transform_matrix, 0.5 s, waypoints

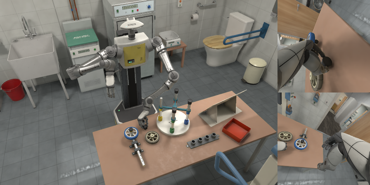R 520 -322 1092, 5 -2 -100, 95 -32 5, 63, tips 12 11 134, 25 90 135, 6 90 135, -11 90 132. L 666 -112 746, 49 11 -86, -23 97 0, 17, tips 14 -26 134, 21 -68 136, 7 -49 68, -11 -46 60. Base. Camera 1802 -508 2207, -72 23 -66, 33 94 -3
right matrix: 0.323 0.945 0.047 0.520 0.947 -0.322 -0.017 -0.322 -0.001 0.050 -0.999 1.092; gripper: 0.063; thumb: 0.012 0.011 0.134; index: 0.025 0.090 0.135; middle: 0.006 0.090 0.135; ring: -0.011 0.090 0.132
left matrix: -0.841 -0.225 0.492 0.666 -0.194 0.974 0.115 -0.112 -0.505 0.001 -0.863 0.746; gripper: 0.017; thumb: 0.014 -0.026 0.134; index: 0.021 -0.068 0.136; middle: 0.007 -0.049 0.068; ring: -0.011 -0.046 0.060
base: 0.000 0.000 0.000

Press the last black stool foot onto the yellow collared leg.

right matrix: 0.322 0.945 0.047 0.520 0.947 -0.322 -0.018 -0.322 -0.002 0.050 -0.999 1.092; gripper: 0.062; thumb: 0.012 0.012 0.134; index: 0.025 0.089 0.135; middle: 0.006 0.091 0.135
left matrix: -0.868 -0.234 0.438 0.667 -0.218 0.972 0.087 -0.110 -0.446 -0.020 -0.895 0.812; gripper: 0.001; thumb: 0.018 -0.055 0.125; index: 0.021 -0.040 0.124; middle: 0.007 -0.049 0.067
